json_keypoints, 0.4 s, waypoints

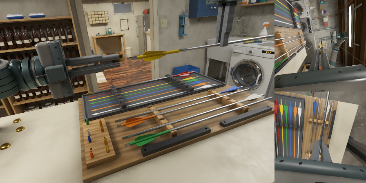R 503 -399 286, -1 0 -100, -98 21 1, 8. L 580 -36 280, -21 -98 0, 1 0 100, 7. Base. Camera 202 128 373, 78 -47 -42, -54 -84 -7
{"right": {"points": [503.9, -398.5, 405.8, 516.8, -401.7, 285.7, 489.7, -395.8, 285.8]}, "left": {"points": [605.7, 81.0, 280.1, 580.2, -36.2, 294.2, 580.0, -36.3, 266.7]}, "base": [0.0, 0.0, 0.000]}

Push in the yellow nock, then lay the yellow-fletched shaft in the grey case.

{"right": {"points": [503.5, -398.8, 406.1, 512.9, -400.3, 286.0, 493.3, -396.2, 286.1]}, "left": {"points": [603.8, 58.7, 281.2, 577.7, -58.5, 290.5, 577.6, -58.4, 270.5]}, "base": [0.2, -0.1, 0.000]}
